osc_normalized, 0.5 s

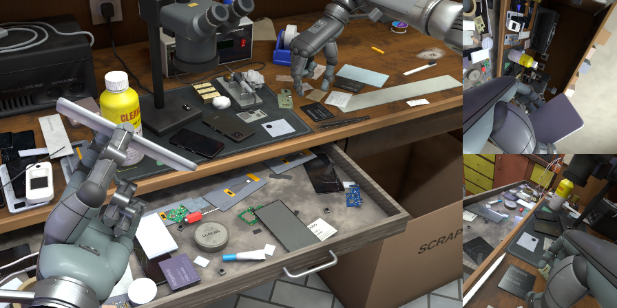R 545 -714 129, -10 13 -99, 71 70 2, 30, tips 18 23 148, 17 89 149, 8 52 89, -12 48 79, -25 46 71. L 626 -1 429, -15 -77 62, -54 59 60, 67, tips 18 -14 148, 28 -99 149, 8 -99 149, -12 -51 67, -26 -50 61. Camera 368 378 749, 26 -75 -60, -94 -34 2

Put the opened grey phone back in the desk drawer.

[-0.004, 0.002, 0.007, 0.000, 0.000, 0.000, 0.45, 0.000, -0.013, 0.003, 0.001, 0.013, 0.003, -0.003, 0.000, 0.012, 0.000, 0.000, 0.000, 0.000, 0.000, 0.000, 0.000, 0.000, 0.000, 0.000, 0.000, 0.000, 0.08, 0.000, 0.000, 0.000, 0.000, 0.000, 0.000, 0.000, 0.000, 0.000, 0.000, 0.000, 0.000, 0.000, 0.000, 0.000]
